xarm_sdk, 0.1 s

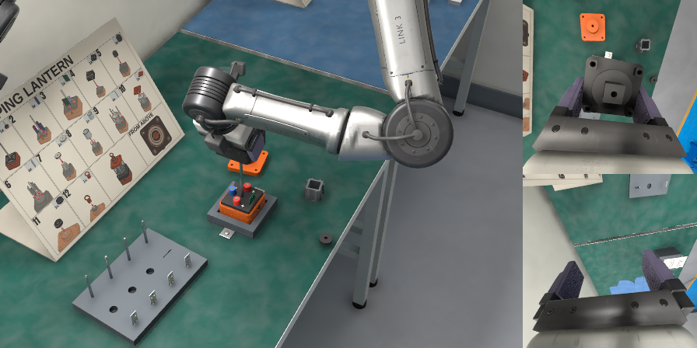R 576 -150 359, 0 0 -100, 0 100 0, 94. L 200 95 202, -43 0 -90, 0 100 0, 72. Base. Camera 1008 584 1046, -63 -34 -70, -47 88 -1
right.set_servo_cartesian([575.9, -149.9, 358.8, -179.9, 0.0, 180.0])
right.set_gripper_position(850)
left.set_servo_cartesian([200.0, 95.5, 201.9, 179.7, -25.2, -179.8])
left.set_gripper_position(650)
base.move(0.0, 0.0, 0.0)

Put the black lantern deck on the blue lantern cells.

right.set_servo_cartesian([576.1, -149.8, 359.0, -180.0, 0.0, 180.0])
left.set_servo_cartesian([200.4, 94.6, 187.9, 179.8, -25.0, -179.7])
left.set_gripper_position(600)
base.move(-0.1, 0.0, 0.0)
